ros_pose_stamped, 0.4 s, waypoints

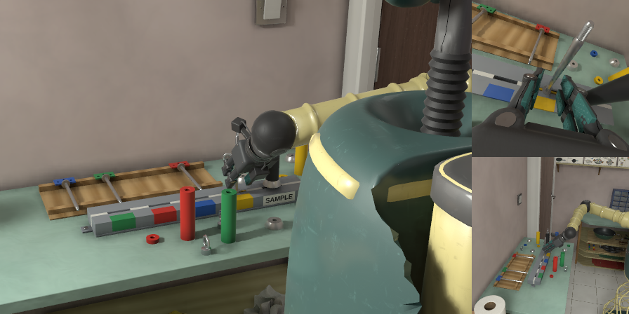R 763 -62 82, 73 -1 -68, 0 -100 1, 34. Base. Camera -542 507 709, 85 -37 -38, -39 -92 2
pose: {position: {x: 0.7627, y: -0.0625, z: 0.0821}, orientation: {x: 0.916, y: 0.001, z: 0.400, w: 0.004}}
gripper: {position: 0.0343}
base: {forward: 0.0000, left: 0.0000, turn_left: 0.000}

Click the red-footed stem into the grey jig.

pose: {position: {x: 0.7346, y: -0.0621, z: 0.1339}, orientation: {x: 0.916, y: 0.001, z: 0.400, w: 0.004}}
